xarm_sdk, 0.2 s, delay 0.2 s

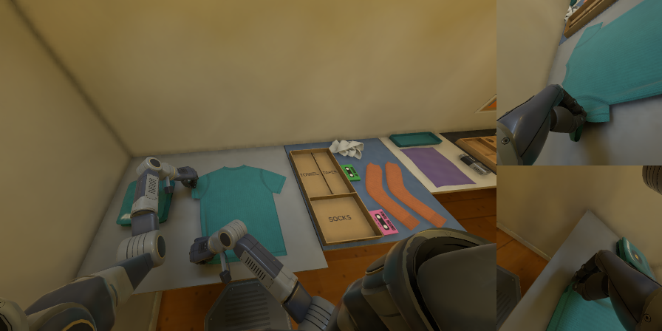R 269 136 29, 0 4 -100, 1 100 4, 0, tips 14 39 124, 22 50 125, 3 50 126, -13 47 122, -27 48 109. L 599 198 54, 5 2 -100, -43 90 0, 0, tips 14 -43 124, 21 -50 126, 2 -49 126, -13 -47 122, -27 -48 109. Base. Camera 110 -9 740, 65 -9 -76, -14 -99 0
right.set_servo_cartesian([268.7, 135.7, 29.4, 177.4, 0.1, 179.5])
right.set_gripper_position(0)
right.move_thumb(13.8, 38.6, 124.4)
right.move_index(21.8, 49.7, 125.5)
right.move_middle(3.3, 50.1, 126.2)
right.move_ring(-12.5, 47.5, 122.1)
right.move_little(-27.2, 48.4, 109.3)
left.set_servo_cartesian([599.0, 198.3, 53.9, -179.9, 3.1, -154.7])
left.set_gripper_position(0)
left.move_thumb(14.3, -42.8, 123.9)
left.move_index(21.0, -50.0, 125.5)
left.move_middle(1.6, -49.2, 125.9)
left.move_ring(-12.5, -47.1, 121.9)
left.move_little(-27.2, -48.4, 109.3)
base.move(0.0, 0.0, 0.0)

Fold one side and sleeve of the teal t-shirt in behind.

right.set_servo_cartesian([268.4, 121.2, 42.9, 171.9, -0.1, 179.5])
right.move_thumb(19.3, 70.8, 108.8)
right.move_index(19.2, 31.7, 116.6)
right.move_middle(4.7, 40.1, 120.8)
right.move_ring(-12.5, 47.3, 122.1)
right.move_little(-27.1, 48.4, 109.3)
left.set_servo_cartesian([599.0, 162.8, 91.7, -184.7, 6.2, -162.2])
left.move_thumb(19.4, -72.7, 108.1)
left.move_index(19.0, -31.2, 116.7)
left.move_middle(4.8, -38.9, 120.1)
left.move_little(-27.1, -48.4, 109.3)
